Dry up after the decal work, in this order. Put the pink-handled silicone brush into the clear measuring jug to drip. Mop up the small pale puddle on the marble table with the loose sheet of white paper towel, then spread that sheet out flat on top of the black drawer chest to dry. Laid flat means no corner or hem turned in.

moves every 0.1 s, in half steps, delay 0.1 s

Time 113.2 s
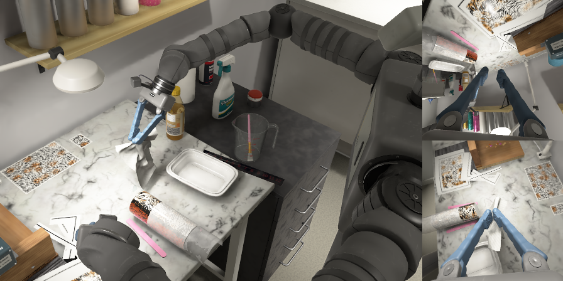C541 R455704478457580457429500571001e559629533 L450693391474571566404476489022e524630289

R494528499504500497500
R492528498
R489526499503500499500
R487526500
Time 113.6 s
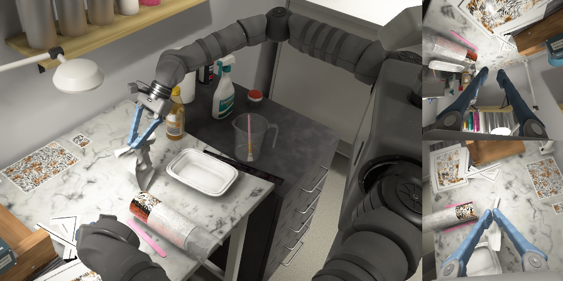C541 R454709478458581458429500571001e557632531 L450693391474571566404476489022e524630289

R482522500503500499500
R480522499
R479520501502500496500
R479520501
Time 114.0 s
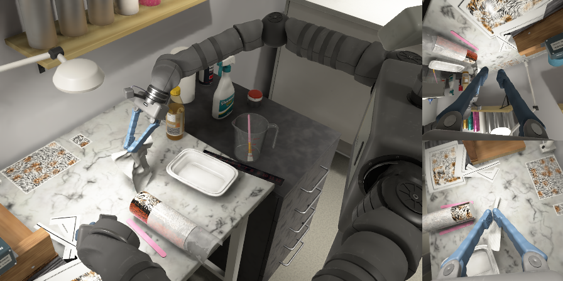C541 R451712478459582459429500571001e554635527 L450693391474571566404476489022e524630289

R478518500
R479520503
R479522503503500499500
R478520505
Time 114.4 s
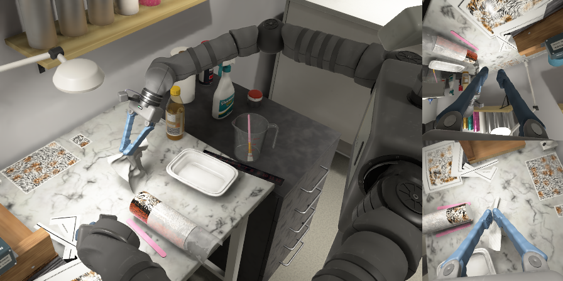C541 R448715478460582459429501571001e552637524 L450693391474571566404476489022e524630289

R479518501
R483516503
R486514502
R488508503
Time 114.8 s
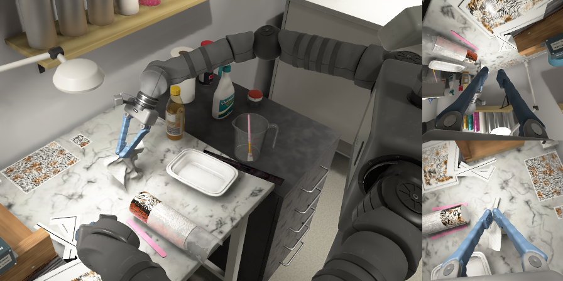C541 R445718478460583460429500571001e550640520 L450693391474571566404476489022e524630289

R493506501
hold
hold
hold
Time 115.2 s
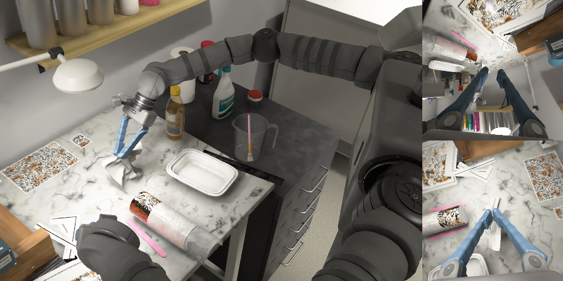C541 R444719479460583460429500571001e549641518 L450693391474571566404476489022e524630289

R500500500
hold
hold
hold
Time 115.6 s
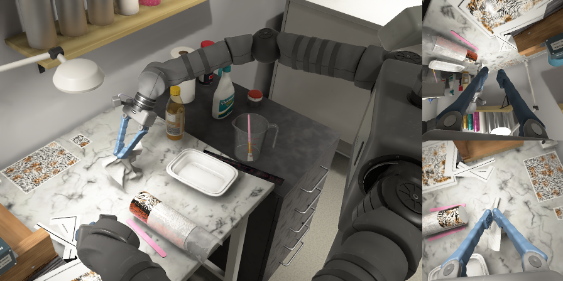C541 R444719479460583460429500571001e549641518 L450693391474571566404476489022e524630289

hold
hold
hold
hold
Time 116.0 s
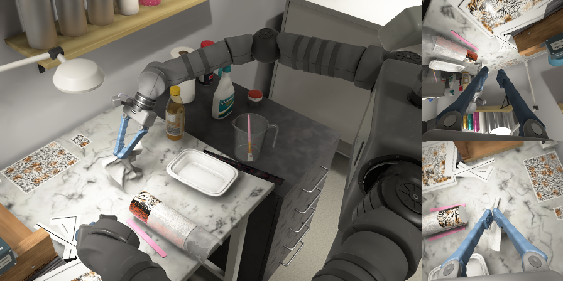C541 R444719479460583460429500571001e549641518 L450693391474571566404476489022e524630289

hold
hold
hold
hold
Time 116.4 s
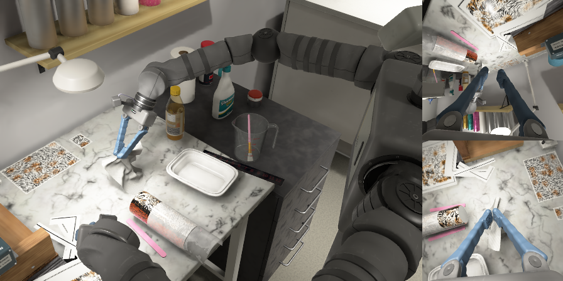C541 R444719479460583460429500571001e549641518 L450693391474571566404476489022e524630289

hold
hold
hold
hold
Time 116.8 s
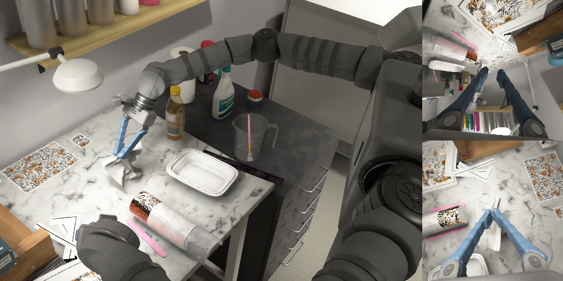C541 R444719479460583460429500571001e549641518 L450693391474571566404476489022e524630289

hold
hold
hold
hold
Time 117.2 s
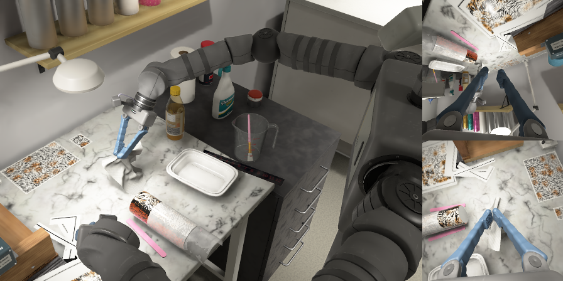C541 R444719479460583460429500571001e549641518 L450693391474571566404476489022e524630289

hold
hold
hold
R503498499
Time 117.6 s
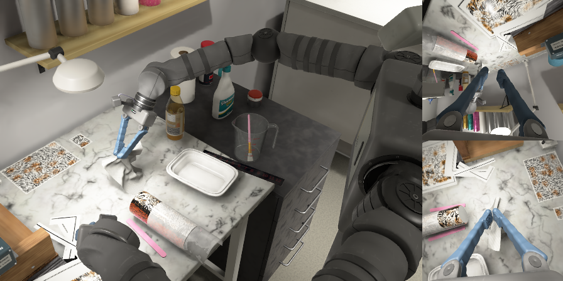C541 R444719479460583460429500571001e549641518 L450693391474571566404476489022e524630289

R504494500
R509488500499500502500
R514484498
R518480500496500503500
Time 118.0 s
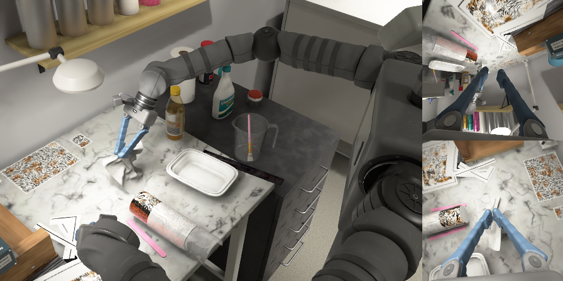C541 R445718478460583460429500571001e549641519 L450693391475571566404476489022e524630289

R519478498496498503500
R521476499494498504500
R521476497
R521476499494500504500
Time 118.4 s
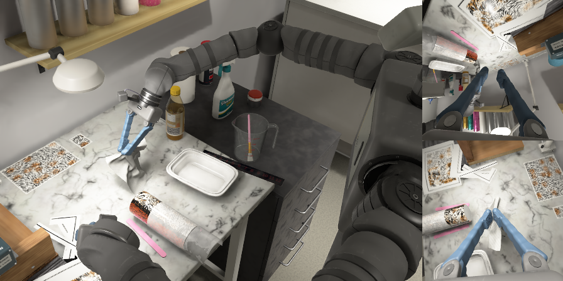C541 R448714478458581458429500571001e553638525 L450693391475571566404476489022e524630289

R521474499493502505500
R520474501492504507500
R519472502492506507500
R516472503494508508500
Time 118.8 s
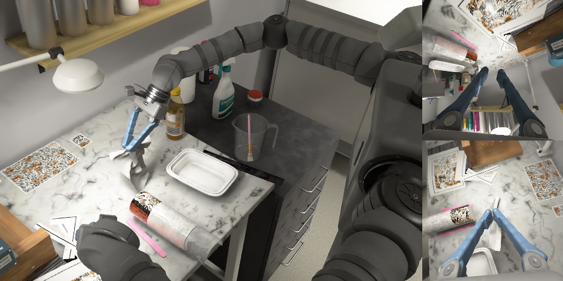C541 R451710478454577456431500572001e557636531 L450693391475571566404476489022e524630289

R512472503495510506500e524470525
R509470504495514506500e517464519
R505468504496516505500e515460514
R502468505496520505500e514460511
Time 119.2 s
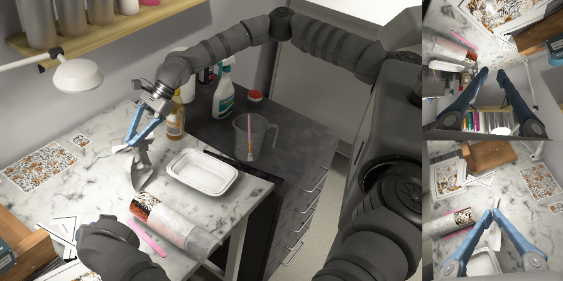C541 R453706479449575457435500576001e560632534 L450693391475571566404476489022e524630289

R502468505498520504500e512458508
R501468507498520504500e509454504
R501468507498520504500
R501468507496520505500
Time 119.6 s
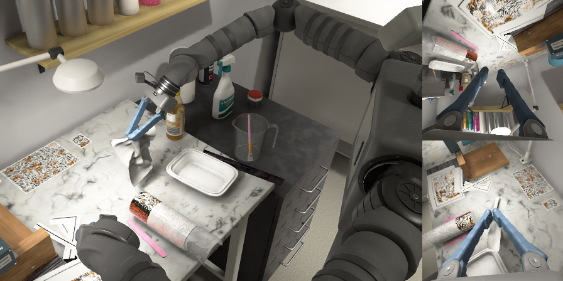C541 R453700480443573462444499583001e562625536 L450693391475571566404476489022e524630289

R501468507496520505500
R502470505496518503500
R500472504498518504500e505458494
R501478503498514504500e505474498
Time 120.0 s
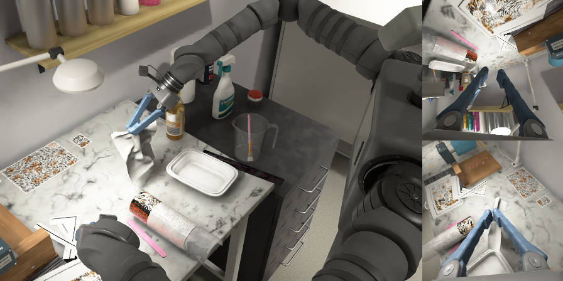C541 R453695481437571467454500589001e563617535 L450693391475571566404476489022e524630289

R501484503499510502500e506488501
R501490503499506502500
hold
hold
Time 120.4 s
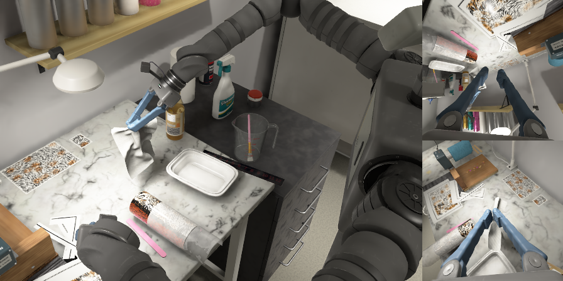C541 R453692481434569470459500591001e564614535 L450693391475571566404476489022e524630289

hold
hold
hold
hold
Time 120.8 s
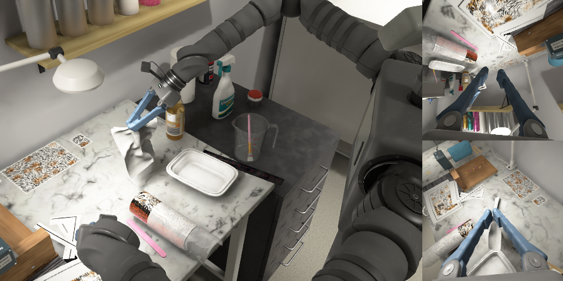C541 R453692481434569471459500591001e564613535 L450693391474571566404476489022e524630289

hold
hold
hold
R507496503500502500500
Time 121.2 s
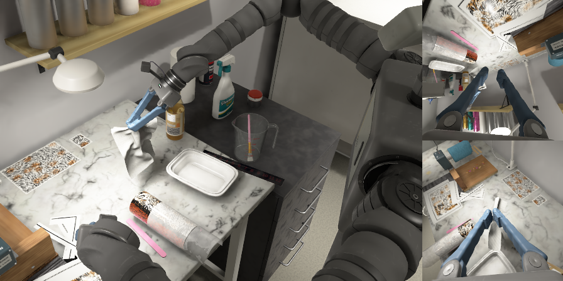C541 R453692481434569471459500591001e564613535 L450693391474571566404476489022e524630289

R519490507500504500500
R538480514
R551470518500506500500
R566462523500508500500
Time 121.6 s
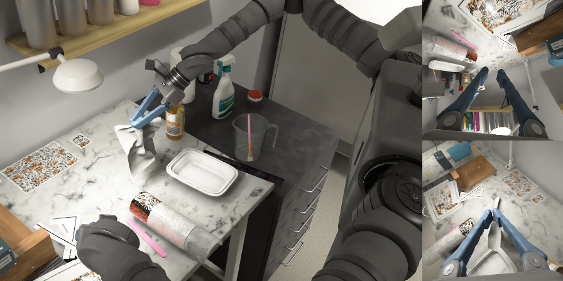C541 R458690483434569472461500592001e568610538 L450693391475571566404476489022e524630289

R575458525500508500500
R580456528499508497500
R582456529499508497500e581488548
R582454529501510498500
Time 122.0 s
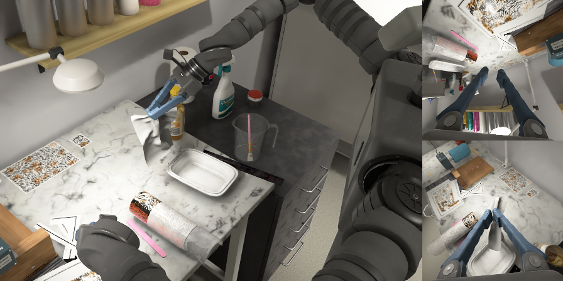C541 R469684487432569475465500594001e577607543 L450693391475571566404476489022e524630289

R584454528500510500500
R584454529500510500500
R583456531500508500500
R583460536500508500500
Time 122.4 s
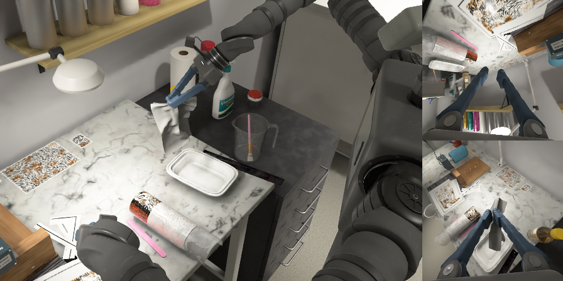C541 R483676492431569478470500595001e591605551 L450693391475571566404476489022e524630289

R582464538501508498500e594514535
R584468543499508497500e599522535
R582470546499508497500e601524529
R584474552500508500500e608530526
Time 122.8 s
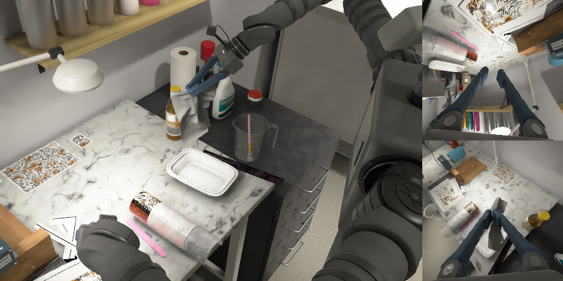C541 R498669499430569482475500597001e611607558 L450693391475571566404476489022e524630289

R583478554500506500500e610546525
R582484560500506500500
R582488564
R581490566501506498500
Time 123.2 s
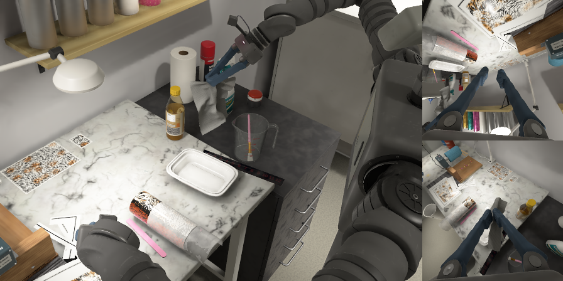C541 R512666509429569484478500598001e630616562 L450693391475571566404476489022e524630289

R579492567
R578494569501506498500
R578496569
R578496569500506500500
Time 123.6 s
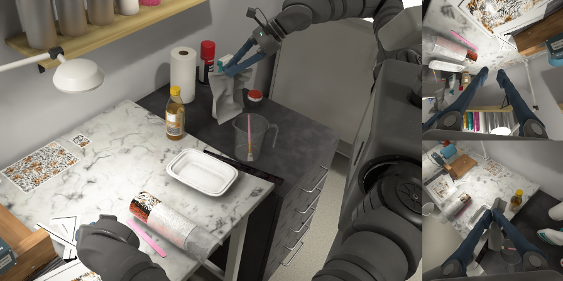C541 R525665520429569486481500598001e648628561 L450693391475571566404476489022e524630289

R578496569
R578496569500506500500
R579496570e578584462
R579498570501506498500e571580459
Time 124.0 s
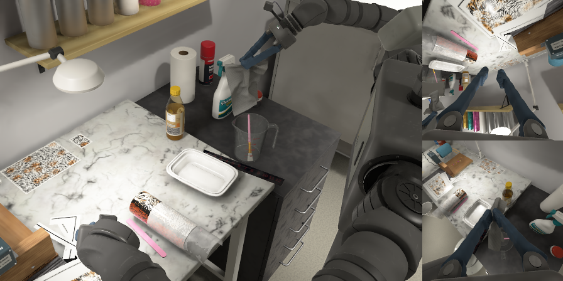C541 R538664532429569488484500599001e663641556 L450693391475571566404476489022e524630289

R580498568500506500500e566576456
R582502564501506498500e563568453
R584506561499506497500e559562451
R584510556
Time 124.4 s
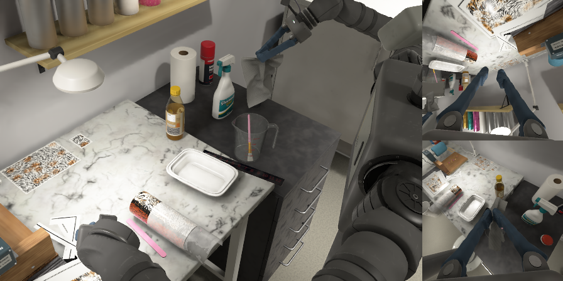C541 R549664541428569490486500599001e671651550 L450693391475571566404476489022e524630289

R582514551500504500500
R582516546
R582520542
R584522538e549536444
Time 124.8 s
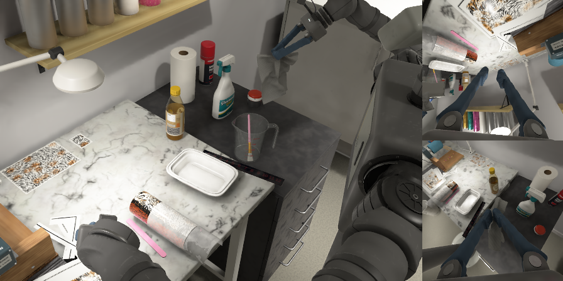C541 R565667550428569491488500599001e683661539 L450693391475571566404476489022e524630289

R584524534e546534442
R583528531500502500500e544530441
R582530529e545524440
R580538528e543520439
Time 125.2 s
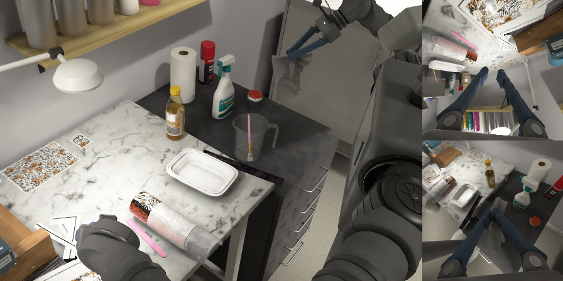C541 R578671556428569492488500599001e691667529 L450693391475571566404476489022e524630289

R576542526e540520440
R568552520e535518441
R559556515e529518445
R547560509500498500500
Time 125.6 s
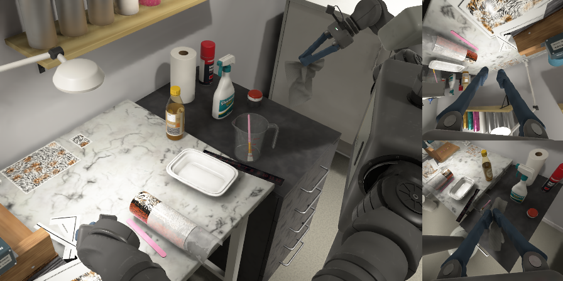C541 R590679559428569492489500599001e697670519 L450693391475571566404476489022e524630289

R536560504
R524560501500496500500
R517562497500496500500e509514473
R512562495500494500500e504516478
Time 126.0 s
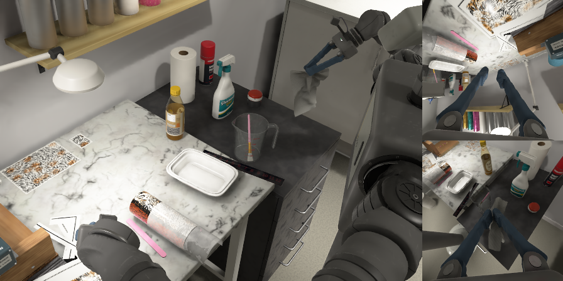C541 R595689560428568490487500599001e700672513 L450693391474571566404476489022e524630289

R508564493
R506562492500496500500e509502482
R504564491500496500500e513488486
R504562491500494500500e517476493
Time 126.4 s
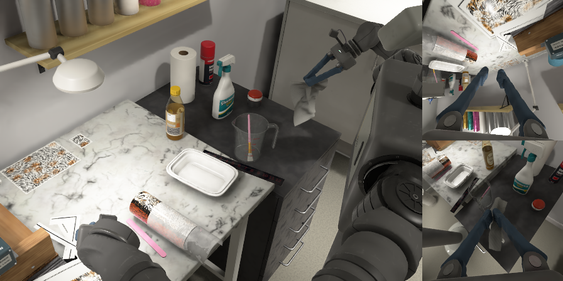C541 R596699559428568488484500599001e701674509 L450693391474571566404476489022e524630289

R504562491e518472495
R503558493500496500500e516470499
R503554493e514470503
R503544495500498500500e511472505
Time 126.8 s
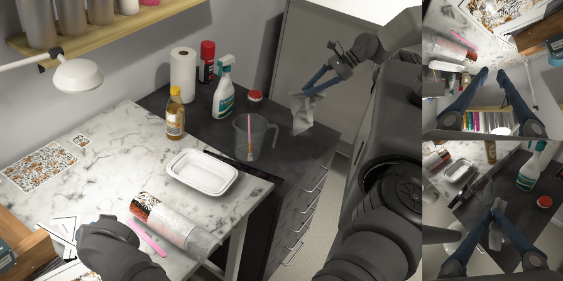C541 R596708557428568486481500598001e703670509 L450693391474571566404476489022e524630289

R504532497500498500500e506478505
R501518498
hold
R501502498
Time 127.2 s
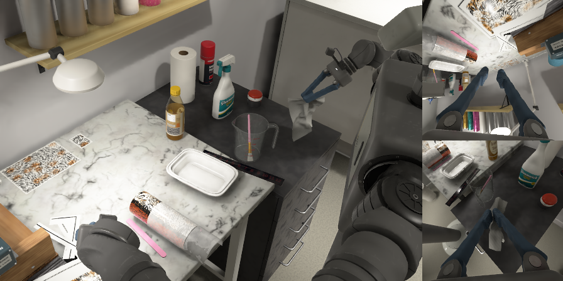C541 R597713557428568485480500598001e704666509 L450693391474571566404476489022e524630289

hold
hold
hold
hold
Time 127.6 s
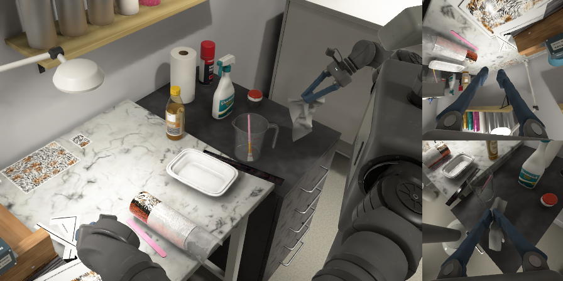C541 R597713557428568485480500598001e704666509 L450693391474571566404476489022e524630289

hold
hold
hold
R500504500e500492504
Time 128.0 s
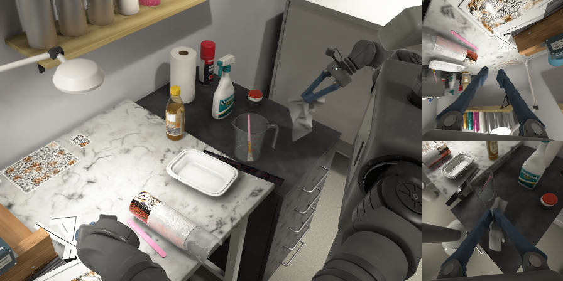C541 R597713557428568485480500598001e705666509 L450693391474571566404476489022e524630289

R499510502e501486507
R499518502e502484510
R499526502e501484512
R499532502500498500500e500482513
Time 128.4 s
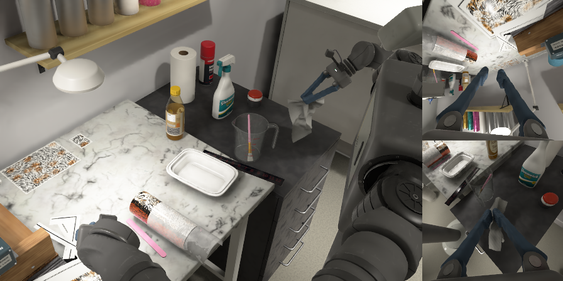C541 R597715557428568485480500598001e705664510 L450693391474571566404476489022e524630289

R499538502e498478517
R501536507
R501534512501496498500
R502528519501494498500
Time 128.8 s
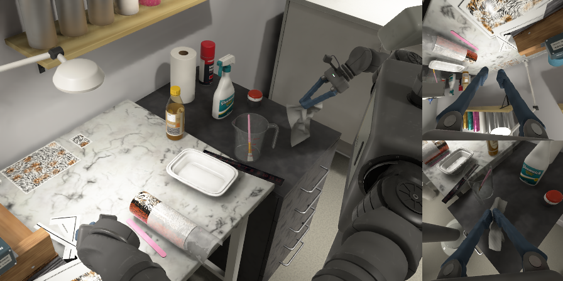C541 R597720558428568484479500598001e705662512 L450693391474571566404476489022e524630289

R505524522500492500500
R503518526500492500500
R502516528500490500500
R497516530500486500500
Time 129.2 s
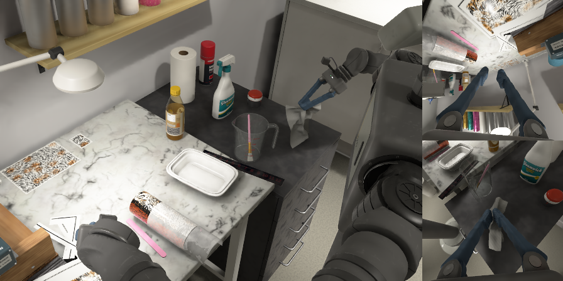C541 R597724561429568481474500597001e702662516 L450693391474571566404476489022e524630289

R493516532500482500500
R488516534500480500500
R483518534501478498500
R479520534501478498500
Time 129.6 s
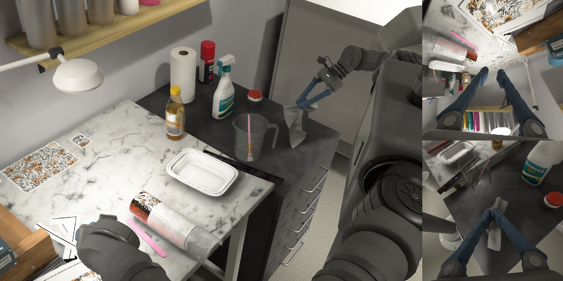C541 R596727567432568473463500593001e696661527 L450693391474571566404476489022e524630289

R477522533500476500500
R475524532500476500500e439498562
R474524532500476500500
R474526530502476501500
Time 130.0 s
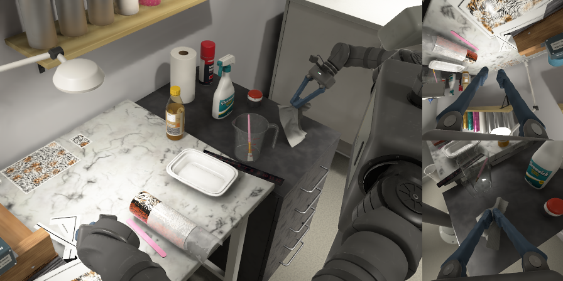C541 R592731572436568464451500587001e686660537 L450693391474571566404476489022e524630289

R477524529502478501500e433480561
R486516524502480501500e434434568
R486516520501486498500e423394576
R487520514501490498500e417394571
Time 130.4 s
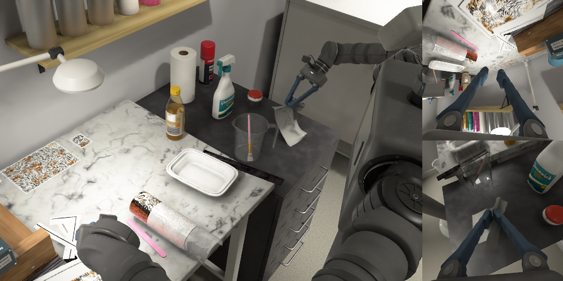C541 R589734577440568457441500581001e675652548 L450693391474571566404476489022e524630289

R484524510501492498500e417422557
R483526512500490500500e412448548
R481528517500486500500
R479532521500484500500
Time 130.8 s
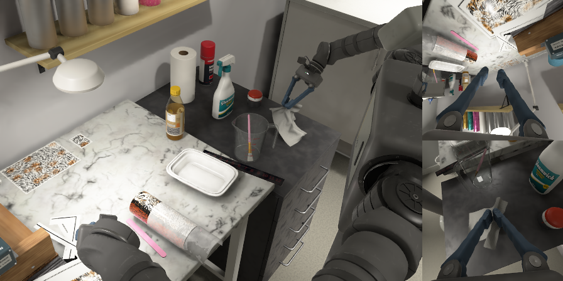C541 R586738579443568453436500577001e660640557 L450693391474571566404476489022e524630289

R477536524501484498500
R476538522501488498500e400514523
R477540520e421528513
R478540518e439536506
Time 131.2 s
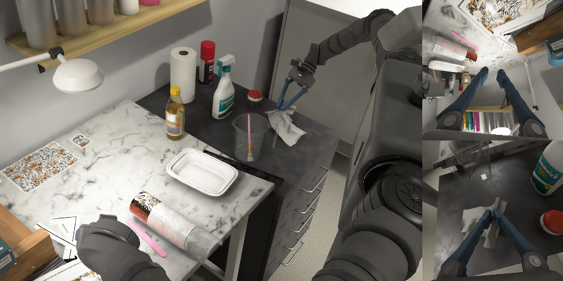C541 R582744582448568449431501572001e642641562 L450693391474571566404476489022e524630289

R482540518e450542502
R483538516502500501500
R486534515
R489532513
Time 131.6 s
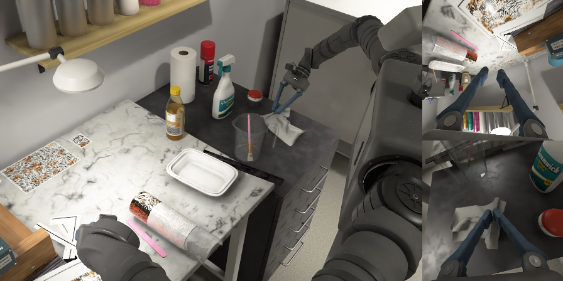C541 R580750585448568449430500572001e634648562 L450693391474571566404476489022e524630289

R490532511
R494530508e477540493
R496526505e486536493
R496522503e492530494
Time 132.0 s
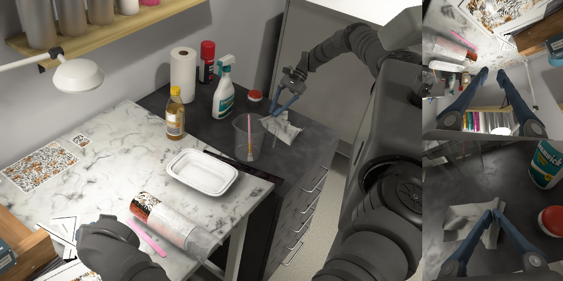C541 R578755587448568449430500572001e630654561 L450693391474571566404476489022e524630289

R499516502e495522496
R500510500
hold
hold
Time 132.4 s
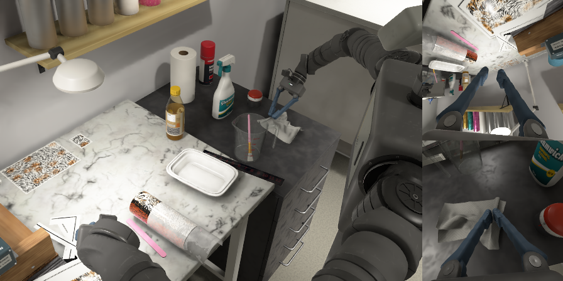C541 R578757587448568449431500572001e630656560 L450693391474571566404476489022e524630289

hold
hold
hold
hold
